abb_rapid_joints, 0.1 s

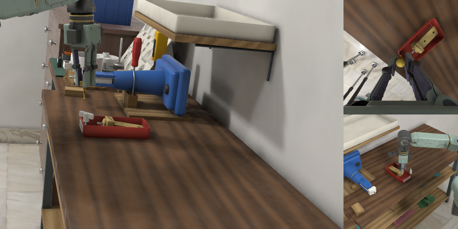R joints 55 102 -76 112 -82 97 5, 693 9 135, 12 -6 -99, 80 -58 14, 21. Torso joints 619. Camera 687 -1440 471, 17 95 -27, 98 -14 13
MoveAbsJ [54.8,101.6,-76.2,112.4,-81.8,97.4,4.7], vmax, fine, tool0;
g_MoveTo 21.1;
Set_torso [619.2];

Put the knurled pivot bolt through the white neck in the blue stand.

MoveAbsJ [49.2,104.1,-74.5,107.9,-78.4,99.8,1.8], vmax, fine, tool0;
g_MoveTo 0.2;
